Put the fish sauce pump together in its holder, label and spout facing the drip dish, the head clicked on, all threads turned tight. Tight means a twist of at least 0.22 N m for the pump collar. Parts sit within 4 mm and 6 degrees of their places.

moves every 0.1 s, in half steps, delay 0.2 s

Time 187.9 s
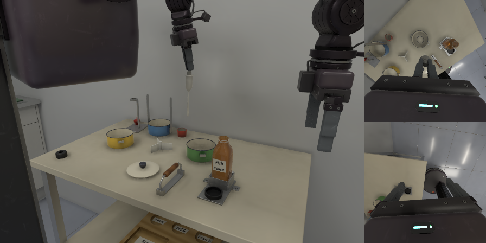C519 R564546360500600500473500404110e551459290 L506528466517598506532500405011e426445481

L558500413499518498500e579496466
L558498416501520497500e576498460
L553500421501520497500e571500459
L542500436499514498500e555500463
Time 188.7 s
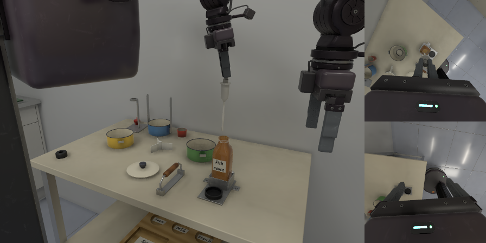C519 R564546359500600500473500404110e551459290 L532528430520598501504500400011e455442467

hold
hold
hold
hold
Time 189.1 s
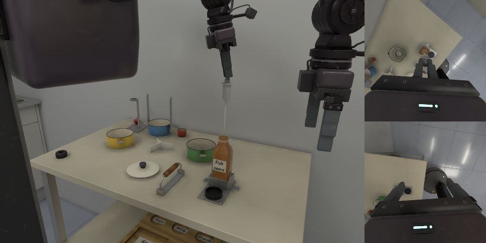C519 R564546360500600500473500404110e551458290 L532528430520598501503500400011e456442466

hold
L495498503
L491498505
hold
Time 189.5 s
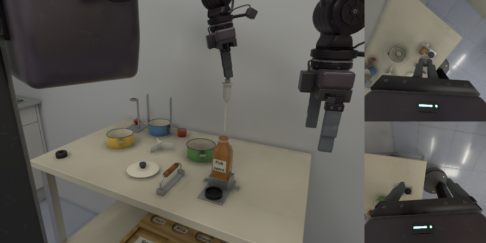C519 R564546359500600500473500404110e551459290 L533528430520598501503500400011e456442466

hold
hold
L497502499
L497520499
